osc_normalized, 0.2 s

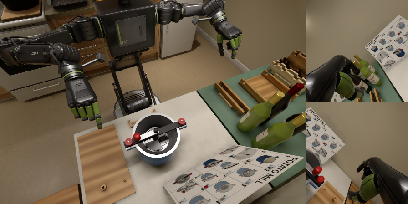R 559 -285 331, 44 -7 -89, 89 18 43, 39, tips 14 10 124, 15 84 125, 7 43 74, -10 41 66, -21 39 59. L 475 323 339, 45 11 -89, -89 3 -45, 31, tips 15 -15 124, 16 -78 126, 6 -43 74, -10 -40 66, -21 -39 60. Base. Camera 849 -214 759, -53 24 -81, 41 91 0

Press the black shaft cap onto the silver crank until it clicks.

[-0.252, -0.103, 0.044, 0.030, -0.020, -0.107, 0.18, 0.000, 0.000, 0.000, 0.000, 0.000, 0.000, 0.000, 0.000, 0.000, 0.000, 0.000, 0.000, 0.000, 0.000, 0.000, 0.000, 0.000, 0.000, 0.000, 0.000, 0.000, 0.35, 0.000, 0.000, 0.000, 0.000, 0.000, 0.000, 0.000, 0.000, 0.000, 0.000, 0.000, 0.000, 0.000, 0.000, 0.000, 0.000, 0.000, 0.000]
